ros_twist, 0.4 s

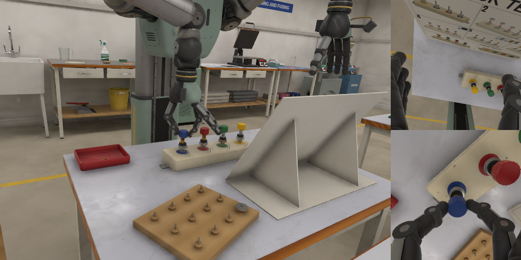R 383 -227 108, 0 0 -100, 71 71 0, 22, tips 0 -18 145, 23 104 128, 0 21 149, -23 104 128. L 620 93 313, 0 0 -100, 0 -100 0, 126, tips 0 76 145, 23 -74 147, 0 -74 147, -23 -74 147. Base. Camera 983 -713 357, -71 63 -30, 65 76 7

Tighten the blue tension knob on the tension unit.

right_twist: {linear: {x: 0.003, y: -0.002, z: 0.000}, angular: {x: 0.01, y: 0.01, z: -1.04}}
right_gripper: {position: 0.008}
right_thumb: {thumb_x: 0.000, thumb_y: -0.023, thumb_z: 0.010}
right_index: {index_x: 0.000, index_y: 0.000, index_z: 0.000}
right_middle: {middle_x: 0.000, middle_y: 0.000, middle_z: 0.000}
right_ring: {ring_x: 0.000, ring_y: 0.000, ring_z: 0.000}
left_twist: {linear: {x: 0.000, y: 0.000, z: 0.000}, angular: {x: 0.00, y: 0.00, z: 0.00}}
left_gripper: {position: 0.126}
left_thumb: {thumb_x: 0.000, thumb_y: 0.000, thumb_z: 0.000}
left_index: {index_x: 0.000, index_y: 0.000, index_z: 0.000}
left_middle: {middle_x: 0.000, middle_y: 0.000, middle_z: 0.000}
left_ring: {ring_x: 0.000, ring_y: 0.000, ring_z: 0.000}
cmd_vel: {linear: {x: 0.000, y: 0.000}, angular: {z: 0.000}}
